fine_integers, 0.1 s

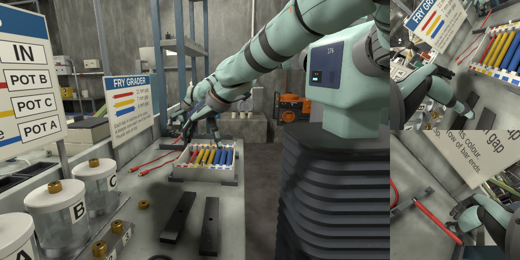R 612 -303 954, -1 0 -100, 99 -16 -1, 16, tips 13 25 105, 18 54 106, 4 54 105. L 473 184 1045, 0 0 -100, -88 48 0, 81, tips 13 10 103, 18 -89 104, 3 -90 105. Base. Camera 460 731 1229, 6 -96 -26, -100 -5 -4
61226,-30334,95409,-23875,-20344,104,1631,1317,2512,10462,1773,5410,10561,362,5394,10523,47255,18448,104507,15952,-27041,49,8060,1270,1030,10332,1783,-8902,10427,340,-8951,10525,0,0,0

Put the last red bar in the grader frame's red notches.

61221,-30350,94037,-23915,-20349,76,1628,1298,2474,10449,1771,5333,10564,359,5454,10561,47251,18475,104492,15949,-27036,53,8060,1269,1030,10332,1784,-8902,10427,339,-8951,10525,4,-7,0
